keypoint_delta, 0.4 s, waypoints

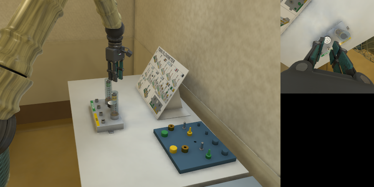R -106 510 1189, 0 100 0, -60 0 -80, 27. Base. Camera 743, 1 45 89, 100 -3 0

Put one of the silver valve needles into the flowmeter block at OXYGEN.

R642535452491500510512500489 B500500500
